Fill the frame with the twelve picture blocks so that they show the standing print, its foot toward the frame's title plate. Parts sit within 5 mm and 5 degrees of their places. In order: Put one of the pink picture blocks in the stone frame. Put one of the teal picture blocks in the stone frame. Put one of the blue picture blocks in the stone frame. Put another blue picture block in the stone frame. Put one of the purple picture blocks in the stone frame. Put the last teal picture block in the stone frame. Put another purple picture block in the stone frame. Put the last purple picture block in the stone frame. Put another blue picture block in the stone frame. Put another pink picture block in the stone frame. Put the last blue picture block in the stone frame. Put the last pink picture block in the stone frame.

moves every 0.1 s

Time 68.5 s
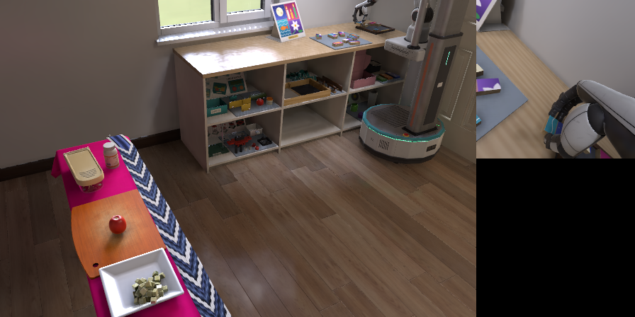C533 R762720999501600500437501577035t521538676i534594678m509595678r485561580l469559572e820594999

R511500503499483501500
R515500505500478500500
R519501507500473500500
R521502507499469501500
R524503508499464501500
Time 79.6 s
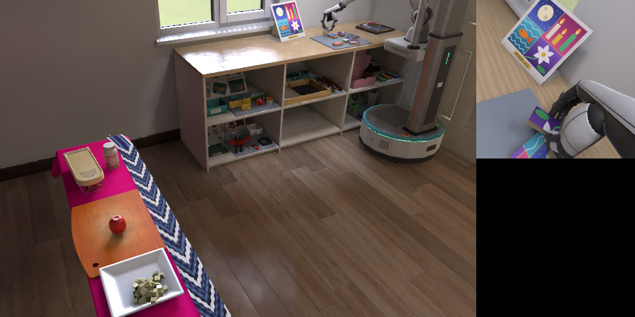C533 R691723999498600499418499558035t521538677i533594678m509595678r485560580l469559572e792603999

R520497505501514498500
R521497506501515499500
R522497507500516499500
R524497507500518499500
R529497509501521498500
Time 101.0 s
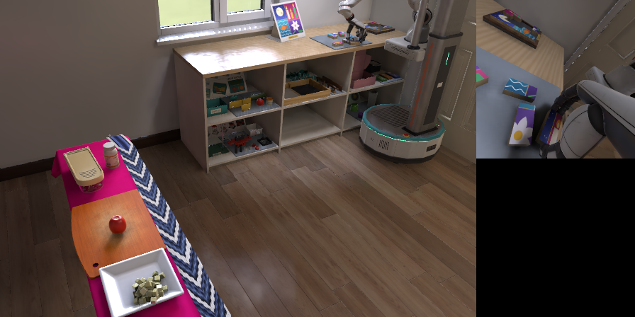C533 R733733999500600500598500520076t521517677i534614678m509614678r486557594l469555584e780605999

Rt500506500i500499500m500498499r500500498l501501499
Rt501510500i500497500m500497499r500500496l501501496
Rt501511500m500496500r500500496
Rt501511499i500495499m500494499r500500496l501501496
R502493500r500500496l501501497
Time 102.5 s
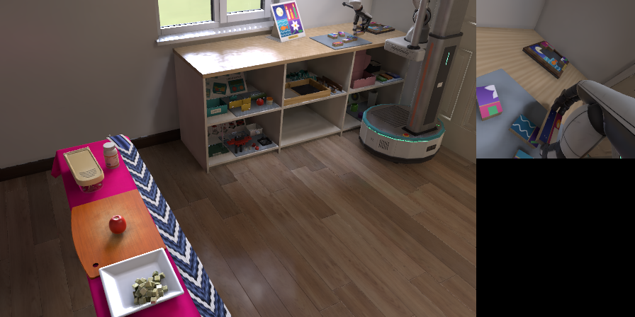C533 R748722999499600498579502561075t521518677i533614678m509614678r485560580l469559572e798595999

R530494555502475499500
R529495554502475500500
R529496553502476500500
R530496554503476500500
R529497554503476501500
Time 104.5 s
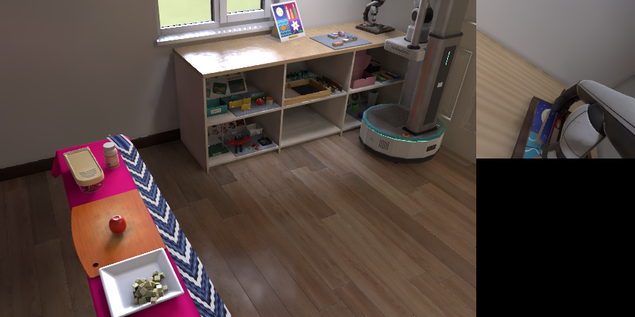C533 R790723999500600499469501595075t521518677i533614678m509614678r485560580l469559572e824596999

R511501518500491501500
R513501522500490501500
R514501526501488501500
R513501525501489500500
R511501520501491500500
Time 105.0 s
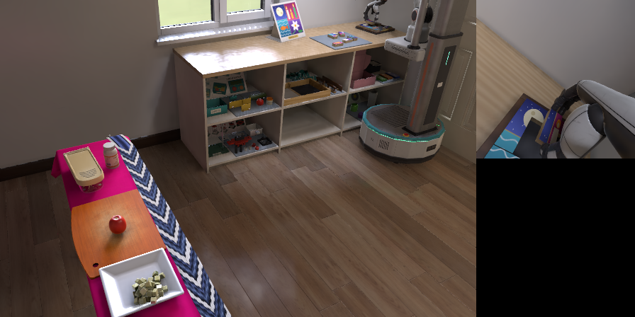C533 R797724999500600499450501586075t521518677i533614678m509614678r485560580l469559572e828603999

R506500510501495501500
R503499502
hold
hold
R499500499
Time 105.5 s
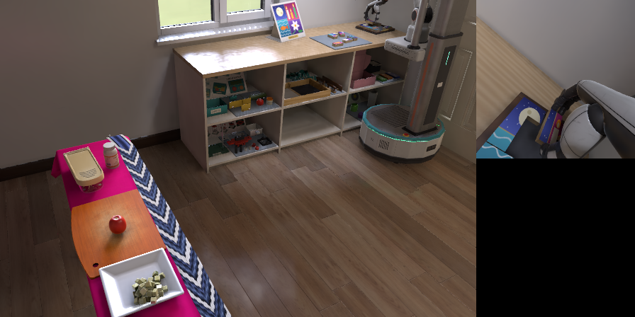C533 R798724999499600500447500585075t521518677i533614678m509614678r485560580l469559572e829604999

R499503499
R500507499
R500510499
R500511499
R501511499
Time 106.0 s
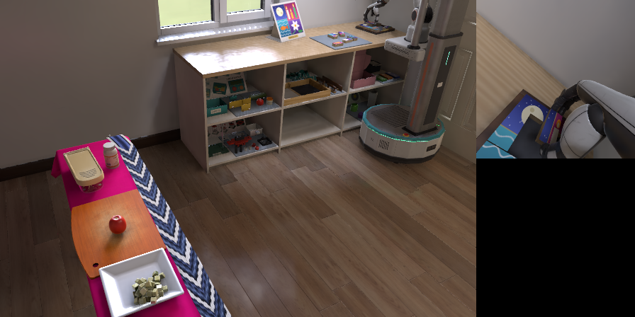C533 R798730999499600500447500585075t521518677i533614678m509614678r485560580l469559572e828606999

R500507500
R499503500
R499500500500500500500
hold
hold
hold
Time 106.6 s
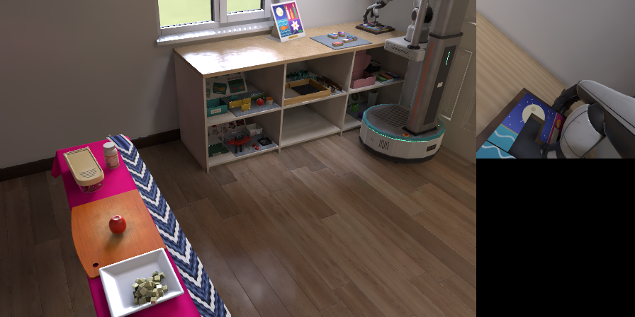C533 R797731999499600500447500585075t521518677i533614678m509614678r485560580l469559572e828607999

R501499499500500501500t500505500i500498500m500498500
Rt499500500i500499500m500499500
Rt500499500i500501500m500501500
R499499499500500499500t500499500i500502500m500502500
Rt500498500i500503500m500503500
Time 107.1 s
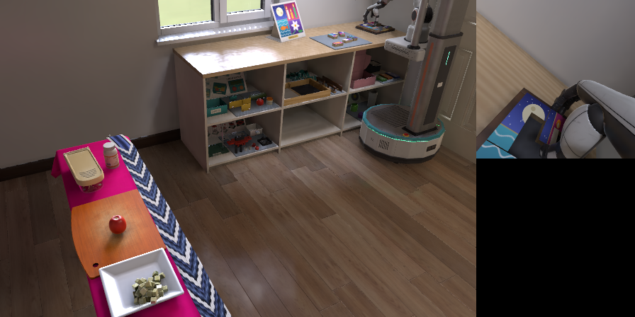C533 R798731999499600500447500585078t521516677i534615678m509615678r485560580l469559572e828607999

Rt500497500i500503500m500503500
R501498499t500494500i500506500m500506500r500499502l501498503
R501496499t501496500r500497509l501496505
R501487499l500499506
R500480500r500499504l500499504
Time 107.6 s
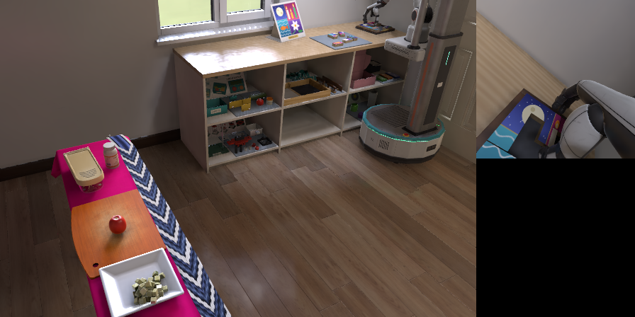C533 R798729999499600500447500585090t521511677i534622678m509622678r486557587l469556578e828606999

R500485500r500500503l501500502
R500495499r500500503l501500502
Rl501500502
Rr500500503l500500502
R500499498500501500500t500503500i500498500m500497500r500500503l501499504
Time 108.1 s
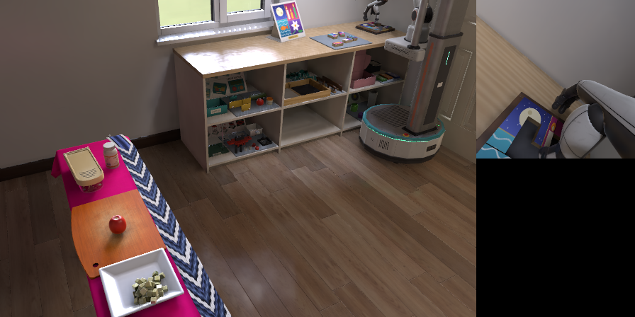C533 R798725999500600500447500585090t522511677i534622678m509622678r486557591l469556581e828605999

R496498493500505500500t500508500i500493500m500492500
R492496487500510500500t500512500i500489500m500488500
R490496483500513500500t500511500i500489500m500488500
R489497483500513500500t500510500i500488500m500488500
R490498485500512500500t500509500i500494500m500495500
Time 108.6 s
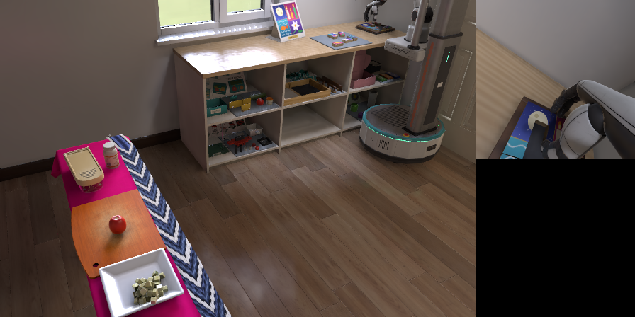C533 R793725999499600499464500593061t522525677i534608678m509607678r486557594l470555584e825601999

R492497487501510499500t499502500i500494500m500496500
R493498488500508499500t499502500
R492497489500508500500t500501500
R493498489500508500500t500506499i500496499m500496499r500500497l500501498
R493497489500508500500t500501500i500500499m500499500r500499500l500501500
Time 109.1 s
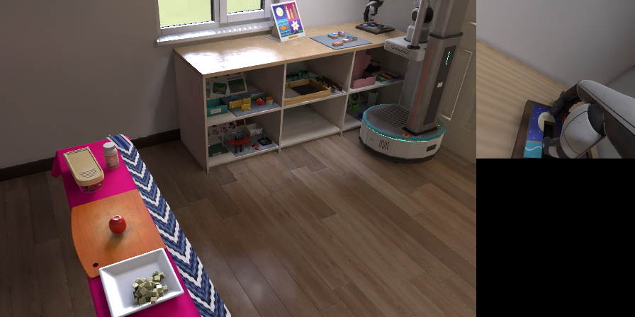C533 R789724999499600500481499598050t521531677i534601678m509602678r486558593l470555584e823597999

R493498488499508500500t500501500i500501500r500500501l500500501
R492498488499509500500t500499500
R492498486499511499500
R490498483500513499500
R488497481500515499500
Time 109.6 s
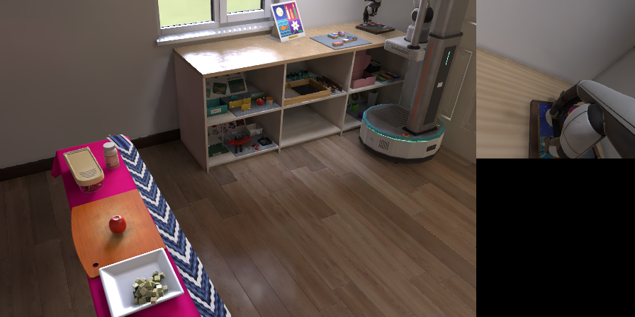C533 R784723999499600500501500600049t521531676i534602678m509601678r486557594l469555585e820595999

R485497477500519499500
R479496468500527500500
R473496458500535500500
R470497454499537499500m500501500
R470498453498538499500
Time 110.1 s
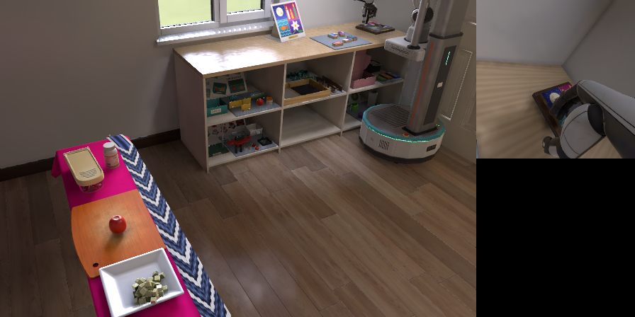C533 R772721999499600502553499585050t521531676i534602678m509602678r486557594l469555585e810595999

R470499454497538499500
R469500453497538499500
R470502453497537500500
R471503453497537500500
R470503452497538500500
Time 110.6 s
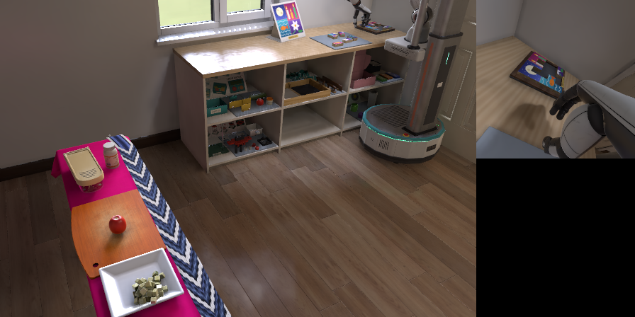C533 R755720999500600503596499528050t521531676i534602678m509602678r486557594l469555585e793603999

R469504452497539501500
R470505453497538502500
R471505454497537502500
R471505453497538502500
R471505454497537502500
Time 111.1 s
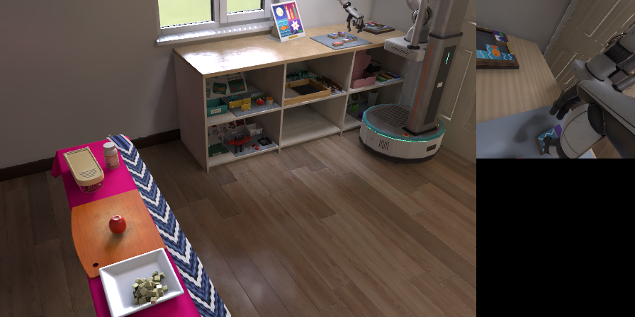C533 R738723999501600503590500456050t521531676i534602678m509602678r486557594l469555585e781612999

R474504459497533502500
R478503465498528502500
R483502473498522503500
R488502481498516503500
R494500490498508503500
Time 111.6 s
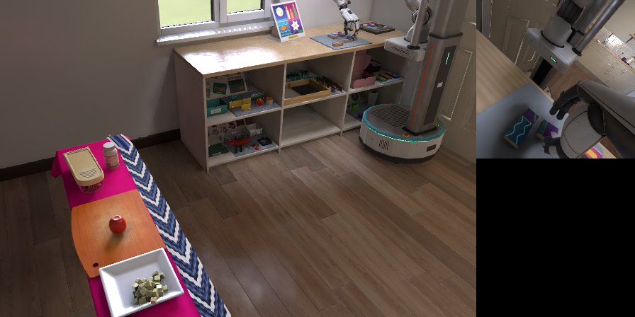C533 R726725999502600502558500419050t521531676i534602678m509602678r486557594l469555585e779614999

hold
hold
hold
R500506500
R501512500
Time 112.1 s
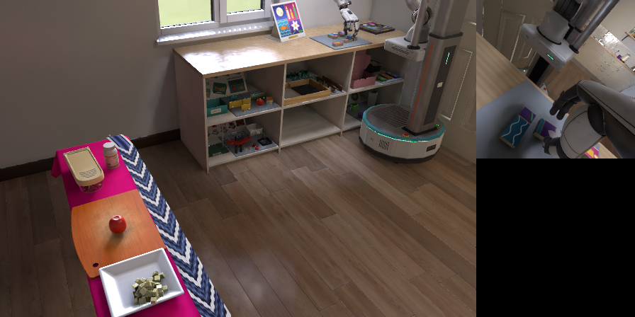C533 R726726999500600501557500418050t521531676i534602678m509602678r486557594l469555585e779614999

R501515499
R501515499
R501512499
R501507500
hold
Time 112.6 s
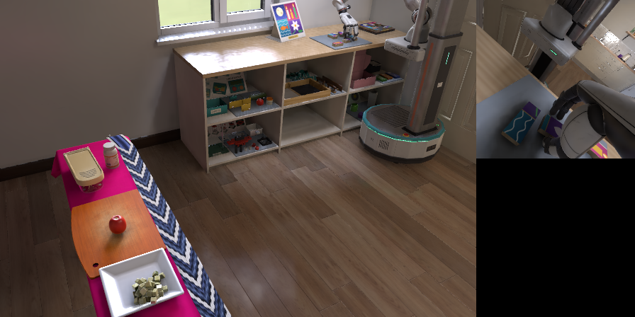C533 R726733999500600500557500418050t521531676i534602678m509602678r486557594l469555585e777617999

hold
hold
hold
Rt500502500i500497500m500497500
Rt500504500i500495500m500495500
Ri500495500m500495500
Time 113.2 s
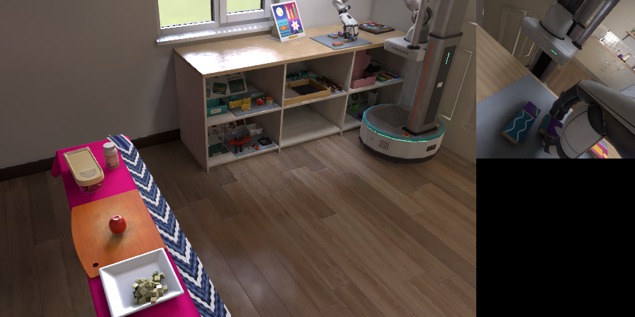C533 R726733999500600500557500418047t521532676i534600678m509601678r486557594l469555585e777617999

Rt500503500i500495500m500495500
Rt500503500i500495500m500495500
Rt500503500i500495500m500495500
Rt500499500i500494500m500495500
Rt500502499i500499499m500499499r500500499l501500499
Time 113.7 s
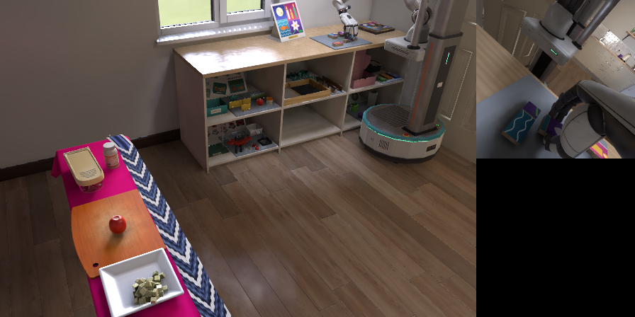C533 R726733999500600500557500418037t521535677i534593679m509593678r486557594l469555585e777617999

Rt500507499i499498499m499498499r500500496l501500497
Rt501512498i499498499m499498498l501501496
Rr500500496l501501496
R501493499i500494498m500495498r500500496l501501496
R501486499i500494499r500500496
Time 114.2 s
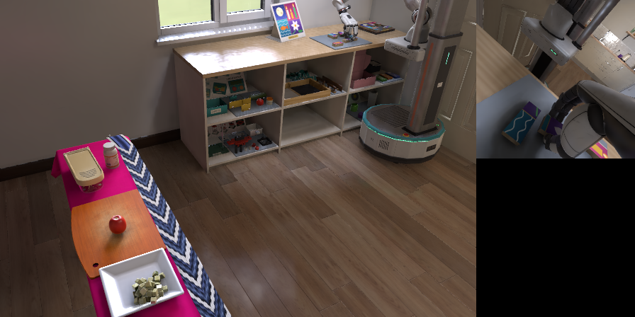C533 R726733999500600500557500418035t521537676i533593678m509594678r486557589l470557580e777617999

R501480499m500495499r500501496l500501497
R503478501500499500500r500501496l500501497
R509481508499492500500
R516486515499484500500r500501496l500501497
R524485523500476499500
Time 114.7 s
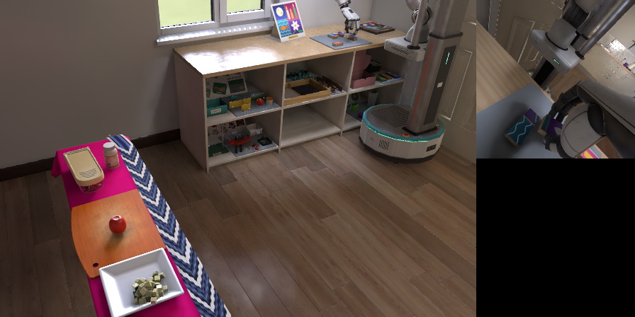C533 R728724999499600499564500423035t521537676i534593678m509593678r486558584l470558575e781613999

R531482530501469499500
R535480535501464499500r499502498l500501498
R538479537501461498500
R539481538501461498500
R540483539501460498500
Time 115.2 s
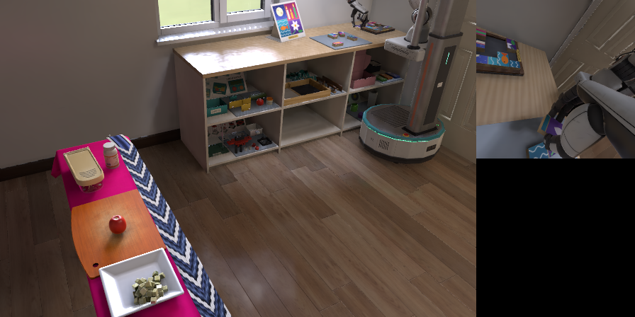C533 R748713999498600499599501485035t521537676i534593678m509593678r486560580l469560572e791603999

R539486538502460498500
R539489538502460499500
R540492538502459499500
R540496537502461499500
R539500537502461499500
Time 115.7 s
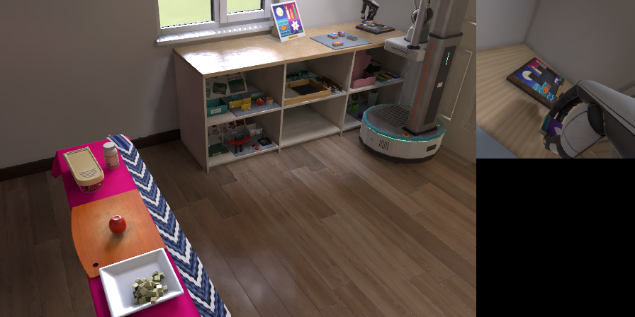C533 R769708999499600499582502558035t521537676i534593678m509593678r485560580l469560572e812592999

R537503536502462499500
R536505534502464500500
R534507532502466501500
R532509528503469501500
R528510524503473501500
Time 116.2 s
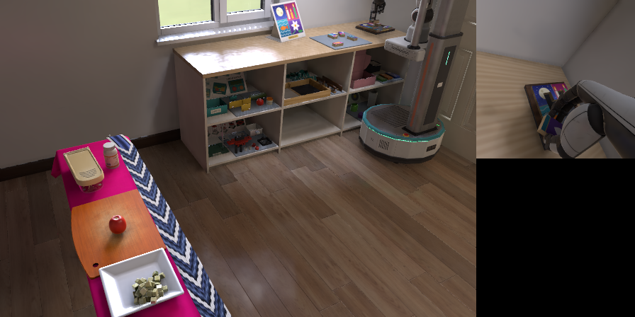C533 R788712999500600498527502596035t521537676i534593678m509593678r485560580l469560572e825588999

R524509522502476500500
R520508519502480500500
R516505515502486501500
R513503511502489501500
R511502510502491500500
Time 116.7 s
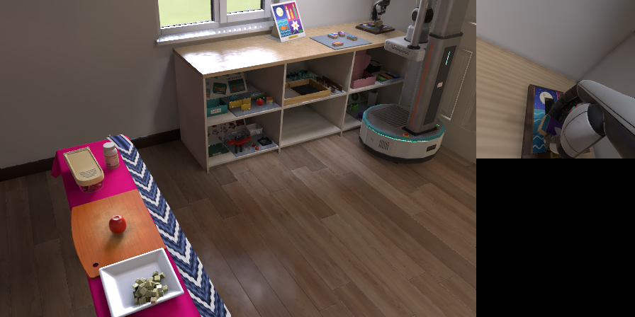C533 R798717999500600499492501600035t521537676i534593678m509593678r485560580l469560572e828589999

R510502508501493500500
R509503507501494500500
R509503507501493500500
R509503506500493500500
R508503506500494500500
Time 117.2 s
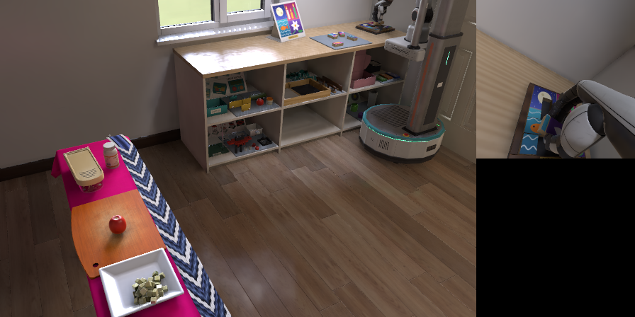C533 R803719999500600500478500598035t521537676i534593678m509593678r485560580l469560572e829590999

R508504506500493500500
R508503507501492500500
R509504508501491501500
R511506510500489501500
R513506513500487500500
